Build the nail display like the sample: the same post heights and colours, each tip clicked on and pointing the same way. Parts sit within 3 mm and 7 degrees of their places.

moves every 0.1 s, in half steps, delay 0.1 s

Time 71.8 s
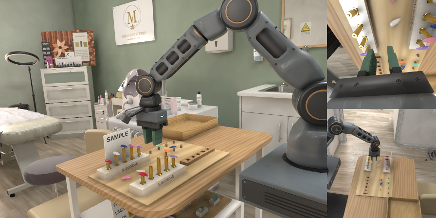C511 R486566454500600500428500569027e553469431

R472508504501582501500
R472514504501582501500
R470520503500582500500
R472534504500580500500
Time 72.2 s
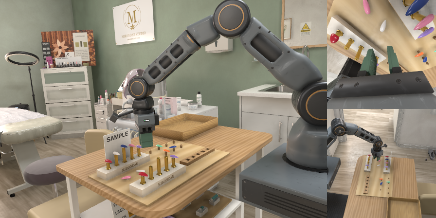C511 R480568455500600500482500598027e548473432

R475548504500574500500
R483562501500550500500
R493568499500524500500
R497556500501508501500
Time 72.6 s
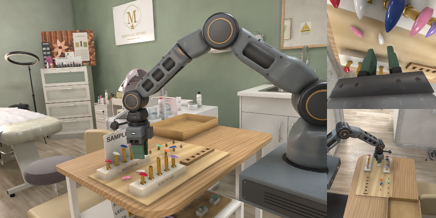C511 R475580455500600500527500596027e541481433

R500536500
R501518501500500500500
hold
hold
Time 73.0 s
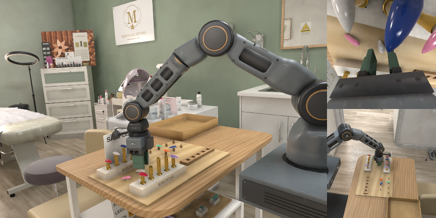C511 R475587455500600500529500596027e538485434

hold
R501510499500498500500
R504522498500496500500
R504526498
R500524500
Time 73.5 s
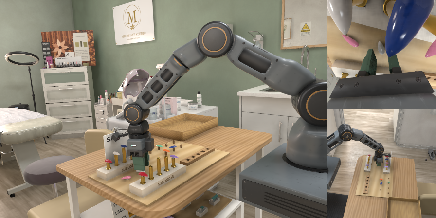C511 R475589455500600500528500596027e537486434

R500514500
hold
R500500500
R500500500500500500473
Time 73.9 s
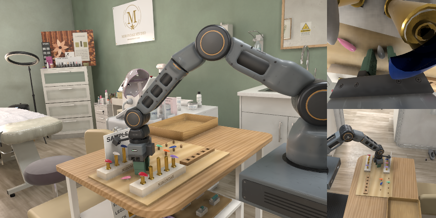C511 R475592455500600500527500596027e536488435

hold
hold
hold
hold
hold
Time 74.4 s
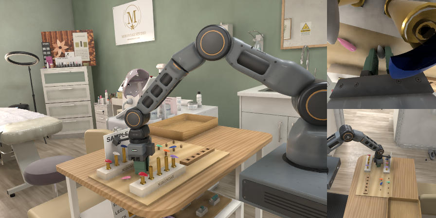C511 R475592455500600500527500596014e536488435

hold
hold
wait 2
R500484500
R500466500
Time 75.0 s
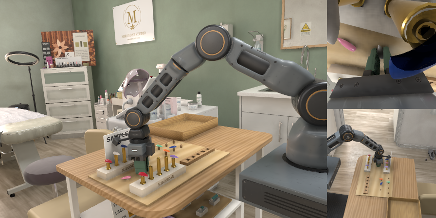C511 R475592455500600500527500596012e536488435

R501444499500494500500
R501428496500482500500
R504426487500456500500
R508440480500430500500
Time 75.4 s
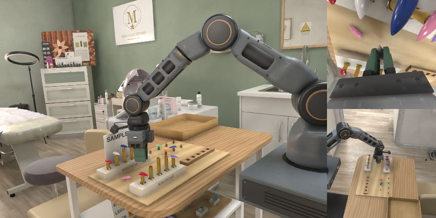C511 R475579454500600500517500599012e541482433

R509456476499418499500
R510470474499416499500
R509480473500414500500
R510486474500414500500
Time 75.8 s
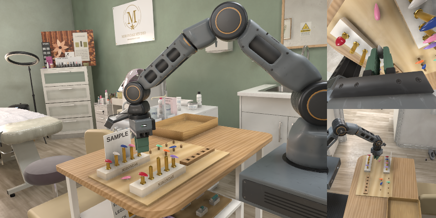C511 R478570449500600500457500590012e545475430

R510490474499414499500
R510492474497416500500
R510494474497414500500
R510496474500414500500
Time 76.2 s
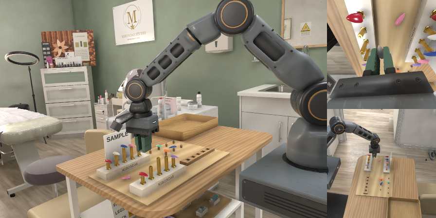C511 R480568443500600500411500546012e548472427

R510498474500414500500
R510500474500414500500
R510500474500414500500
R510498474497414500500
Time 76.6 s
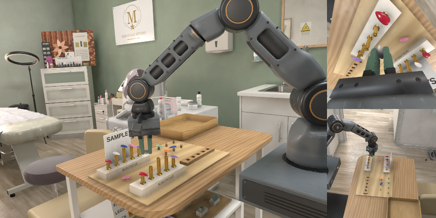C511 R482567437500600500402500482012e550470424

R510500477497422500500
R508500480500432500500
R505500486500450500500
R504500490500468500500
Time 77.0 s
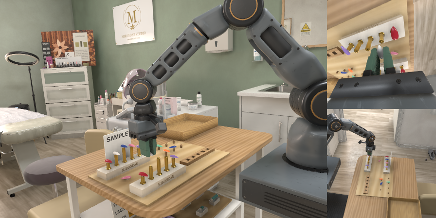C511 R484567432500600500426500433012e551469422

R503500497500484500500
hold
R500500500
hold
R500502500
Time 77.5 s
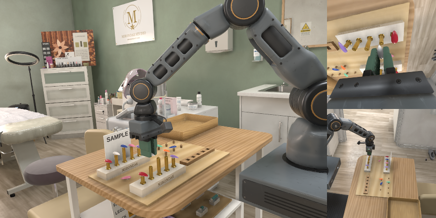C511 R484567431500600500433500425012e552468421

R501512499
R501524499
R500532497
R500534500
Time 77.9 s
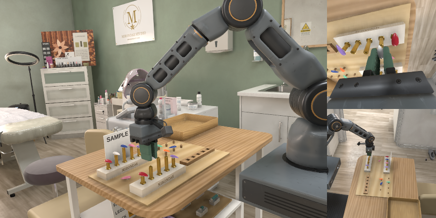C511 R484570431500600500433500425012e551469421

R500528500
R500518500
R500514500
R500516500
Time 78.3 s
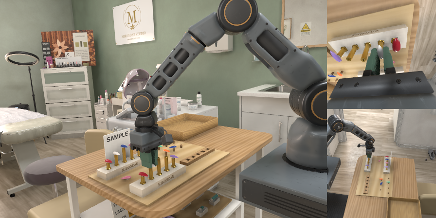C511 R484576431500600500433500426012e548472422

R500522500
R503526500
R503528500
hold
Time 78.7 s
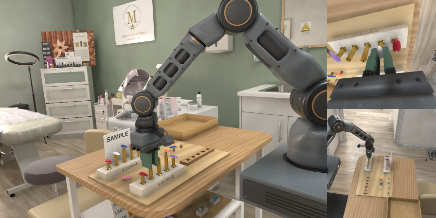C511 R484576431499600500433500426012e547472422

hold
hold
R500516500
R500510500
R501506499
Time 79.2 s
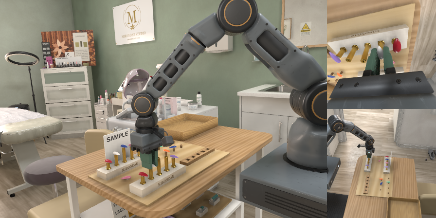C511 R484577431499600500433500426012e547472422

R501502499499500499510
R501500499499498499508
hold
R500500500500500500500
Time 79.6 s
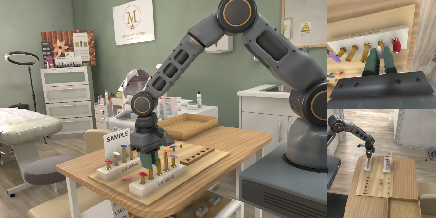C511 R484577431500600500434500425019e547472422

R499498501
R499486501500502500500
R499474501500506500507
R493466505500524500500
